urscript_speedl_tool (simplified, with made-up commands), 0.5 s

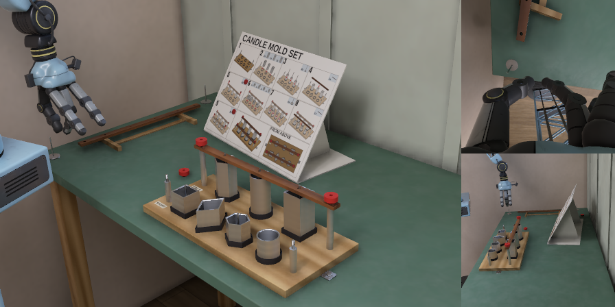R -463 608 1500, 9 99 -6, 78 -11 -61, 13, tips 0 -20 176, 30 125 157, 0 17 178, -30 123 159. Base. Camera 719, -2 43 90, 100 5 0

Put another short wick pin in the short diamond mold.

speedl(in_tool([0.007, -0.117, -0.004, 0.00, 0.00, 0.00]), a=5)
rq_move(233)
set_thumb([0.000, 0.000, 0.000])
set_index([0.000, 0.000, 0.000])
set_middle([0.000, 0.000, 0.000])
set_ring([0.000, 0.000, 0.000])
set_base([0.000, 0.000, 0.000])
